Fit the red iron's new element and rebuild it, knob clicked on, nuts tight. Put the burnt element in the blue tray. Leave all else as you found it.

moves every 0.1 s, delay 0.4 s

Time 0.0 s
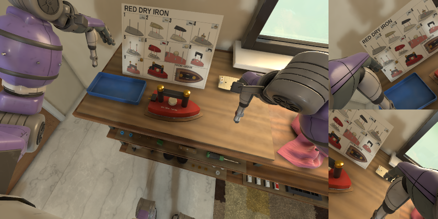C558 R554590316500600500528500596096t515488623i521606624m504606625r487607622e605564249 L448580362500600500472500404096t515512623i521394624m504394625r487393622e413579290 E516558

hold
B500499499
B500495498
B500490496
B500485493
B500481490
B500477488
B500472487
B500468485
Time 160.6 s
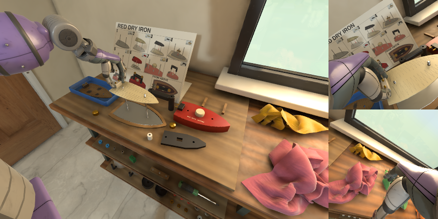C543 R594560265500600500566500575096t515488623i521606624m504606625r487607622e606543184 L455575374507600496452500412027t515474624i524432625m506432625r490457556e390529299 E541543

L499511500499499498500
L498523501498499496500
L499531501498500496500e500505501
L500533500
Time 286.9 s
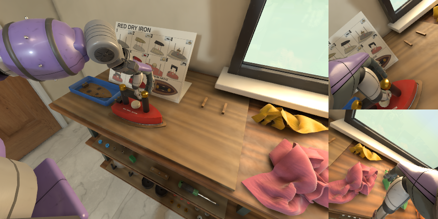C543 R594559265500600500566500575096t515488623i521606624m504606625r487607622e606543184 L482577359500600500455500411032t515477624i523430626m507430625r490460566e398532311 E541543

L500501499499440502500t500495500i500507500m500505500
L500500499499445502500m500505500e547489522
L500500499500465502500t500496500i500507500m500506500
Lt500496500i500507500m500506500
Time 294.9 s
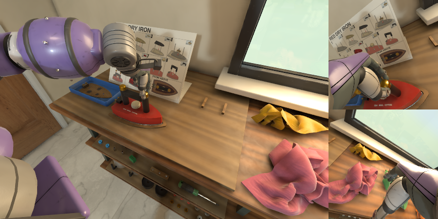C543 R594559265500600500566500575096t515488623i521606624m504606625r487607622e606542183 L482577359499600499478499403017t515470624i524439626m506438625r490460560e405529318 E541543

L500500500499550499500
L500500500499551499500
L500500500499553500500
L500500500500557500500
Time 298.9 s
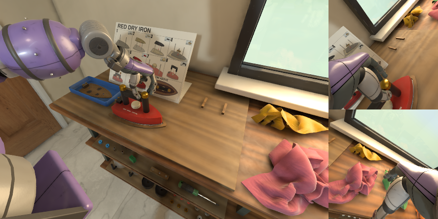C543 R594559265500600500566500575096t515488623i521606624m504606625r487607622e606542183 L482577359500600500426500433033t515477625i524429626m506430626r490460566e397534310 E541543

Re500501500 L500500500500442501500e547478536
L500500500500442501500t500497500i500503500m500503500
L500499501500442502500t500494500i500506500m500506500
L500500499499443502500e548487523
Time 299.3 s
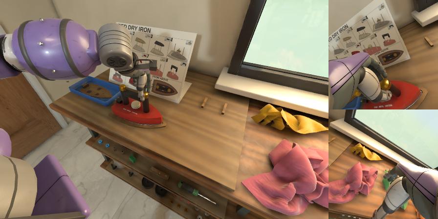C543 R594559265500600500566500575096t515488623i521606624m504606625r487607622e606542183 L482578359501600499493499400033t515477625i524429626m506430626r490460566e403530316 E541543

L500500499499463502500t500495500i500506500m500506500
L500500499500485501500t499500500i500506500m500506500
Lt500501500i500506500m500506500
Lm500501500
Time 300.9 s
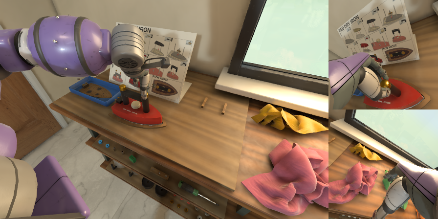C543 R594560265500600500566500575096t515488623i521606624m504606625r487607622e606542183 L482578359499600499495499400017t516470624i524439625m506439625r490460560e409527321 E541543

L500500500500551499500t500484495r500499499
L500500500500551499500
L500500500500551499500
L500500500500555500500r500498499
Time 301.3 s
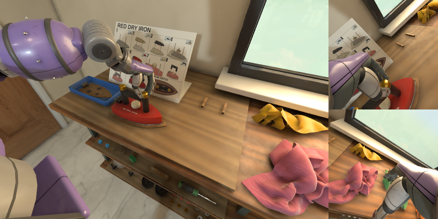C543 R594559265500600500566500575096t515488623i521606624m504606625r487607622e606542183 L482577359499600500427499432016t515470624i524438625m506438625r490459557e398532310 E541543

Re500501500 L500500500500558500500e532484530
L500500500500559500500
L500499500500558500500
L500500499500558501500e548484528
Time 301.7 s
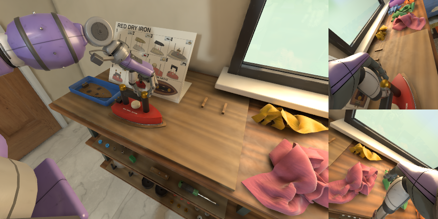C543 R594559265500600500566500575096t515488623i521606624m504606625r487607622e606542184 L482577359500600500400500497016t515470624i524438625m506438625r490458556e400531313 E541543

L500500500500558501500
L500500500500558501500
L500500499500559501500e544493516
L500500499501559501500
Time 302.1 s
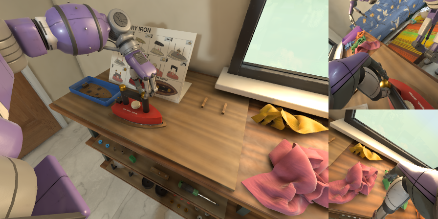C543 R594559265500600500566500575096t515488623i521606624m504606625r487607622e606543184 L482578359501600500431500572016t514470624i524439625m506438625r490457556e415525326 E541543

L500500500501553501500t501488497i499506498m500505498
L500500500500532501500t500496499i500502499m500501499
L500500500500511501500t500501500i500499500m500499500
Lt499501500i500499500m500498500
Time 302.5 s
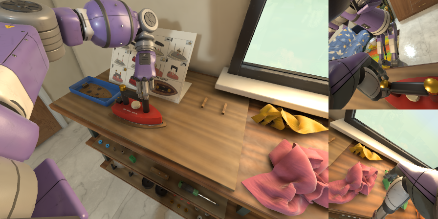C543 R594560265500600500566500575096t515488623i521606624m504606625r487607622e606543183 L482578359501600500506500600016t514470624i524439625m506439625r490457556e434521334 E541543

Lt499501500i500498500m500498500
Lt499502500i500497500m500497500
Lt500506500i500493500m500493500r500501502
Lr500502506
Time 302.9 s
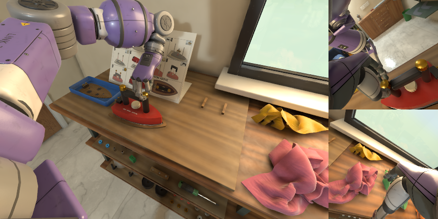C543 R594560265500600500566500575096t515488623i521606624m504606625r487607622e606543184 L482578359500600499543500591019t515472624i525438625m506437625r490457556e441520336 E541543

Lt500503500i499495500r500503506
L500500500500499500500r500502507
L500500500500481500500t500499500r500501505e493500498
L500500500500459500500m501500500
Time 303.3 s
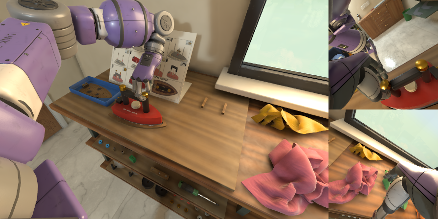C543 R594560265500600500566500575096t515488623i521606624m504606625r487607622e606543184 L482578359500600500542500591028t515476624i524433625m506432625r490457557e441520336 E541543

L499500500500445500500r500500502e470502491
L499500500500442500500
L500499500500442500500
L500499500500441499500
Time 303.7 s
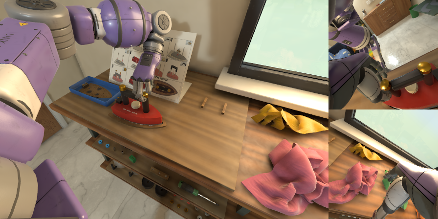C543 R594560265500600500566500575096t515488623i521606624m504606625r487607622e605543184 L482578359500600500526500596033t515477624i524429625m506430625r490460565e440520335 E541543

L500499500500441499500
L499500500500441499500
L500500500500441499500
L500499500501442499500
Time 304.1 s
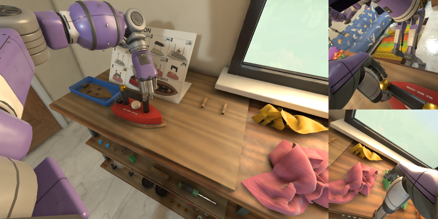C543 R594560265500600500566500575096t515488623i521606624m504606625r487607622e606543184 L482578359499600500448499585032t515477624i523429625m507430625r490460566e426522331 E541543

L500499500501445499500
Re500499500 L500499500501447499500e478515476
L501499499501449499500
L501499500501449499500
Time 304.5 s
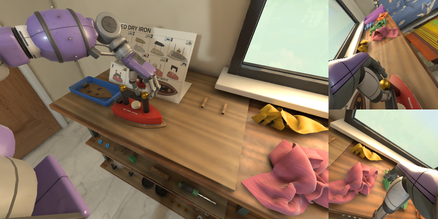C543 R594560265500600500566500575096t515488623i521606624m504606625r487607622e606543184 L482578359499600499402499518032t515477624i523429625m507430625r490460566e407528320 E541543

L500500500500449500500
L501500500500449500500
L501499500501448500500
L501500500501444500500
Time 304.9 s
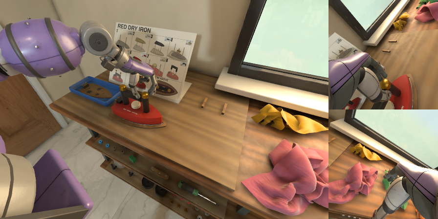C543 R594560265500600500566500575096t515488623i521606624m504606625r487607622e606543184 L482578359499600500416499446032t515477624i523429625m507430625r490460566e398534310 E541543

L500500500500442500500
Re500500500 L500500500500442500500e546478535
L500500500500441501500t500497500i500502500m500502500
L500499501500442502500t500495500i500504500m500505500
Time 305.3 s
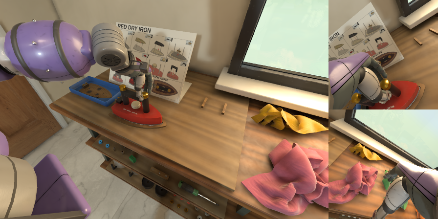C543 R594560265500600500566500575096t515488623i521606624m504606625r487607622e606543184 L482578359500600500474500403032t515477624i523429625m507430625r490460566e401531314 E541543

L500500499499445502500t500495500i500504500
L500500499499465502500t500495500i500504500m500505500
Lt501500500i500504500m500505500e511494504
Lt500501500i500504500m500505500
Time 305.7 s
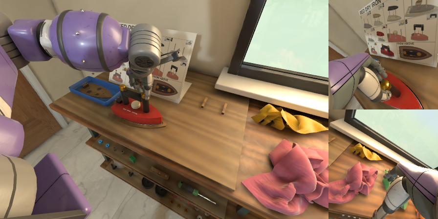C543 R594559265500600500566500575096t515488623i521606624m504606625r487607622e606542184 L482578359501600500553499415030t515476624i523430625m507431625r490460566e418523327 E541543

L500500500500501500500i500504500m500505500
Li500505500m499500500
L500500500500505500500t500498500i500501500m500501500
L500500500500523500500t501491498i500502499m500504498r500500499
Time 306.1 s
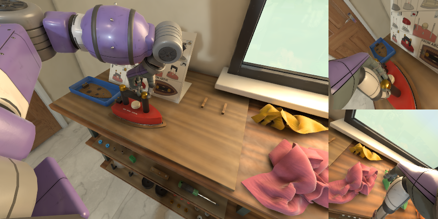C543 R594560265500600500566500575096t515488623i521606624m504606625r487607622e606543184 L482578359500600500583500444022t515473625i524435625m507437625r490460566e430521333 E541543

L501500500500543500500t501486496i499505498m500507497r500500497
L500500500500554500500t501486496i499506498m499507497
L500500500500557500500t500486496i499507498m499507497r500500497
L500500500500556500500t500485496i499508498m500508497r500500497
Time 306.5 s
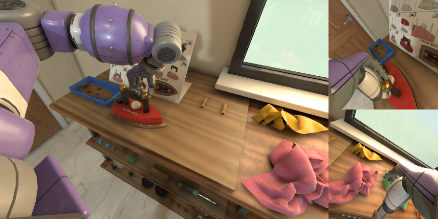C543 R594560265500600500566500575096t515488623i521606624m504606625r487607622e606543183 L482578359500600500579500439021t515474625i524438626m506438626r490460566e430520332 E541543

L500500499500556500500
L500500499500555499500m500508497r500500497
L500500499499554499500t498485495i498508497r500500497e473516471
L500500499499552499500
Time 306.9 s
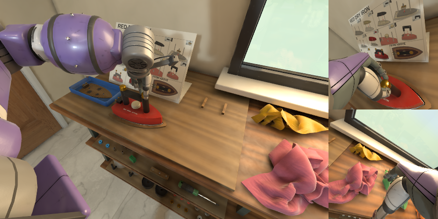C543 R594560265500600500566500575096t515488623i521606624m504606625r487607622e606543183 L482578359499600500516500401017t516471624i524438625m506439625r490460563e414525325 E541543

L501500499500551499500r500499498
L500500499499549499500
L500500499499551499500t495486496r500499498
L501500499499543499500
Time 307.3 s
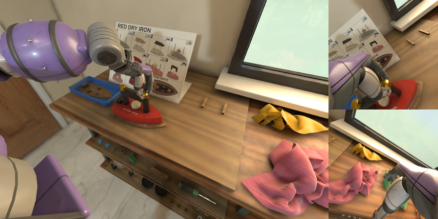C543 R594559265500600500566500575096t515488623i521606624m504606625r487607622e606542183 L482577359499600500443499418016t518470624i524438625m506439625r490460559e399532312 E541543

L501499498500523499500t492487496i499511497r500499499
hold
Lt489486495m501505497r499498499
hold
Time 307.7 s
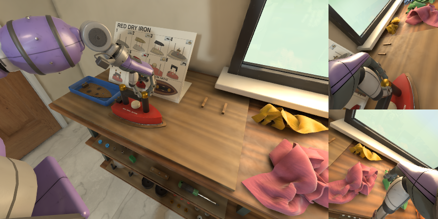C543 R594559265500600500566500575096t515488623i521606624m504606625r487607622e606542183 L482577359500600501403500474016t520470624i523437625m505440625r490459557e398532311 E541543

L500500498499509501500t489481493i499512496m501507496
L500500497499525501500i499513496m500508496
L501500497499531501500
L501500497499521500500t501482494i498515495m500507497
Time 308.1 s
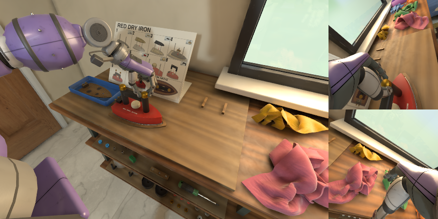C543 R594559265500600500566500575096t515488623i521606624m504606625r487607622e606542183 L482577360501600501401501485016t521470624i523437626m505441625r490457556e400531312 E541543

Lt507486496i497516494m500504499
Lt509487497
Lt511486496i498511497m500504499
L498501498m500505498
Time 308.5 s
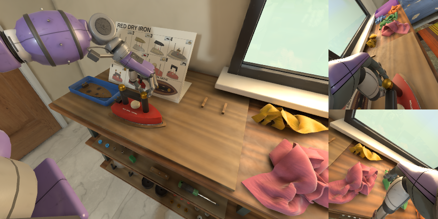C543 R594559265500600500566500575096t515488623i521606624m504606625r487607622e606542183 L482577360501600501401501515006t506463621i524438625m506446622r489456555e403530316 E541543

L498501498499504502500t510485495i499512496
L498502497499519502500t510485495i498513496m499505498
L498502497499531501500
L498502498499524501500
